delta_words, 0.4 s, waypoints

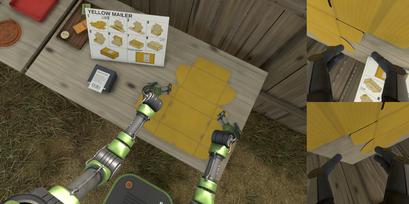R 400 1273 255, 17 68 71, -78 -35 52, 79, tips 0 -48 145, 12 47 147, -12 47 147. L 54 1276 445, 51 68 53, -86 35 37, 65, tips 0 42 146, 12 -41 147, -12 -41 147. Base. Camera 2179, 0 96 27, 100 0 0

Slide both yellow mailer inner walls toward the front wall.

R left 1 down 8 near 2 open 1t500500500i500500500m500500500 L left 2 down 9 near 2 tipaway 0 open 1t500500500i500500500m500500500 B500500500
